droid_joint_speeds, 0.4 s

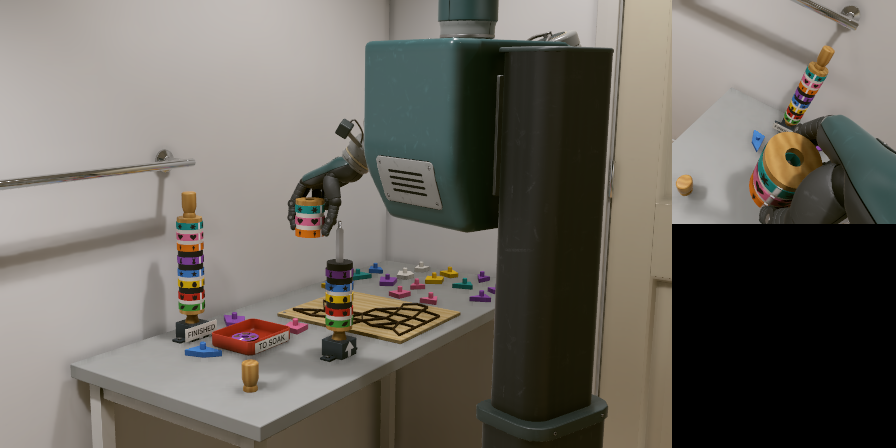R joints 106 55 -123 115 66 -30 60, 527 -94 272, -6 29 -95, 94 33 4, 47, tips 15 15 124, 23 78 125, 6 76 125, -10 43 56, -22 41 51. Torso joints 779. Base. Camera -722 771 557, 79 -58 -18, -59 -81 0

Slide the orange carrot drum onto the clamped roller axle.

[0.03, 0.31, 0.21, -0.36, 1.25, -0.18, -1.58, 0.66, 0.000, 0.000, 0.000, 0.000, 0.000, 0.000, 0.000, 0.000, 0.000, 0.000, 0.000, 0.000, 0.000, 0.000, 0.000, 0.001, 0.000, 0.000, 0.000]
